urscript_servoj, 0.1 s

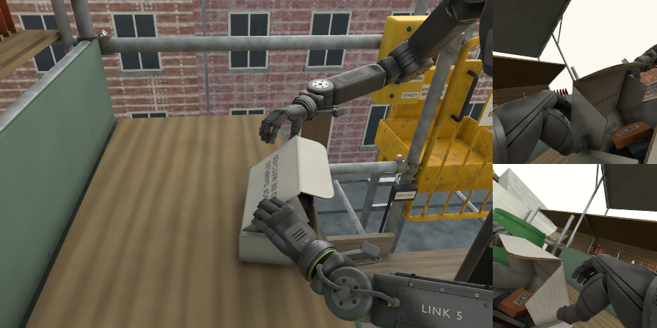R joints -7 43 -16 104 124 -21 -73, 472 -181 153, 41 60 -69, 67 32 67, 51, tips 13 7 105, 18 71 105, 3 70 105, -11 71 102, -23 71 92. L joints 32 36 -65 76 0 31 60, 518 39 124, 23 -77 -59, -49 44 -76, 36, tips 13 -18 104, 17 -69 105, 4 -65 105, -11 -60 102, -23 -62 92. Torso joints 841. Base. Camera 624 498 559, -9 -83 -56, -99 10 1
servoj([-0.1259, 0.7470, -0.2826, 1.8079, 2.1586, -0.3697, -1.2688]) # right
rq_move(93) # right
set_thumb([0.013, 0.007, 0.105]) # right
set_index([0.018, 0.071, 0.105]) # right
set_middle([0.003, 0.070, 0.105]) # right
set_ring([-0.011, 0.071, 0.102]) # right
set_little([-0.023, 0.071, 0.092]) # right
servoj([0.5645, 0.6248, -1.1430, 1.3277, -0.0087, 0.5421, 1.0518]) # left
rq_move(140) # left
set_thumb([0.013, -0.018, 0.104]) # left
set_index([0.017, -0.069, 0.105]) # left
set_middle([0.004, -0.065, 0.105]) # left
set_ring([-0.011, -0.060, 0.102]) # left
set_little([-0.023, -0.062, 0.092]) # left
set_torso([0.841])
set_base([0.000, 0.000, 0.0000])

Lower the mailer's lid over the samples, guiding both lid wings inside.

servoj([0.1531, 1.0848, -0.6220, 1.8939, 2.1031, -0.3222, -0.7236]) # right
rq_move(94) # right
set_thumb([0.013, 0.007, 0.104]) # right
set_index([0.017, 0.071, 0.105]) # right
set_little([-0.023, 0.073, 0.092]) # right
servoj([0.5659, 0.6098, -1.1491, 1.2810, -0.0114, 0.5782, 1.0497]) # left
rq_move(172) # left
set_thumb([0.013, -0.023, 0.104]) # left
set_index([0.017, -0.063, 0.105]) # left
set_middle([0.004, -0.062, 0.105]) # left
set_little([-0.023, -0.061, 0.092]) # left
